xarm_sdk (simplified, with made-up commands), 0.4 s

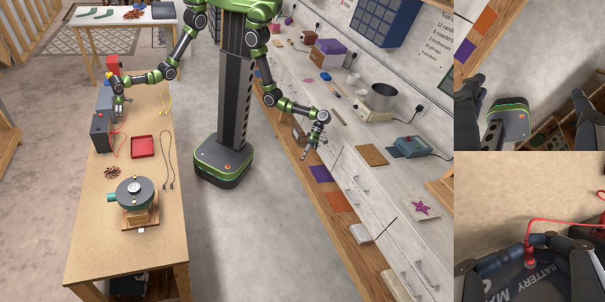R 666 -414 875, 38 20 -90, 68 61 42, 6, tips 0 -15 128, 12 6 130, -12 11 129. L 226 740 848, 8 6 -100, 99 -15 7, 126, tips 0 75 145, 12 -74 147, -12 -74 147. Base. Camera 1495 877 1972, -62 -35 -70, -53 84 5
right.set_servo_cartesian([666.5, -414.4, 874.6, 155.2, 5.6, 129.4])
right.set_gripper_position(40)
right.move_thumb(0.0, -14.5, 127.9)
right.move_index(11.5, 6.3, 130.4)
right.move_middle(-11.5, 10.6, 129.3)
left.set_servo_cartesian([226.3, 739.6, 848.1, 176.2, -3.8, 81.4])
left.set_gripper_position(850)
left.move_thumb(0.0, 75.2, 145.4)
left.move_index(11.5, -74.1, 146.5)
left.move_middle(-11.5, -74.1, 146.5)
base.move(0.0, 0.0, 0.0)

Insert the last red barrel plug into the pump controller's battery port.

right.set_servo_cartesian([674.7, -424.5, 876.9, 155.3, 5.1, 129.4])
right.set_gripper_position(0)
right.move_thumb(0.0, 1.4, 117.7)
right.move_index(11.5, -7.7, 121.4)
right.move_middle(-11.5, -0.8, 123.0)
left.set_servo_cartesian([226.4, 739.7, 848.0, 176.2, -3.8, 81.4])
